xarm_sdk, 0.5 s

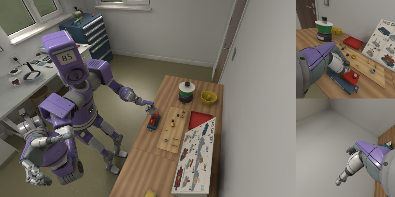R 410 -428 628, 97 20 16, 19 -98 8, 96, tips 15 -12 123, 21 106 124, 4 106 125, -13 107 122. L 467 158 102, 54 -47 -70, -66 -75 0, 9, tips 15 -31 125, 15 -65 125, 6 -45 63, -10 -43 56. Base. Camera 728 -493 1009, -28 63 -72, 94 34 -7
right.set_servo_cartesian([410.0, -428.2, 628.4, 25.3, -79.7, 166.2])
right.set_gripper_position(850)
right.move_thumb(15.0, -12.0, 123.1)
right.move_index(21.1, 105.6, 124.2)
right.move_middle(4.0, 106.3, 125.3)
right.move_ring(-12.5, 106.7, 121.6)
left.set_servo_cartesian([466.6, 158.2, 101.8, -180.0, -45.8, -41.0])
left.set_gripper_position(80)
left.move_thumb(14.8, -30.6, 124.5)
left.move_index(15.0, -64.9, 125.0)
left.move_middle(6.3, -44.5, 63.3)
left.move_ring(-9.8, -42.5, 56.3)
base.move(0.0, 0.0, 0.0)

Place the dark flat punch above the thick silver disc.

right.set_servo_cartesian([409.9, -428.2, 628.4, 25.3, -79.7, 166.2])
left.set_servo_cartesian([466.2, 157.6, 79.3, -180.0, -45.7, -41.0])
left.set_gripper_position(0)
left.move_thumb(16.1, -39.6, 122.3)
left.move_index(16.5, -56.4, 122.9)
left.move_middle(6.3, -44.6, 63.2)
left.move_ring(-9.8, -42.6, 56.2)
base.move(0.0, 0.2, 0.0)
